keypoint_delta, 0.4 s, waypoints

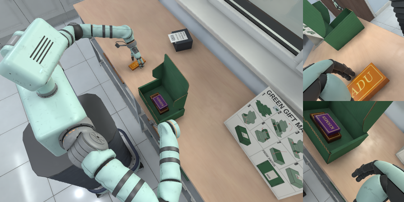R 35 921 295, -37 92 -17, 69 39 61, 71, tips 12 -3 104, 18 81 105, 3 81 106. L -130 1007 822, -3 100 -3, -67 0 74, 72, tips 13 3 105, 18 -81 106, 3 -82 106. Base. Camera 1021, -3 88 47, 100 4 0

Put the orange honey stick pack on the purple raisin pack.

R500500500497498497503502503t500500500i500501500m500500500 L500500500506500493494500506t500495500i500503500m500504500 B500500500
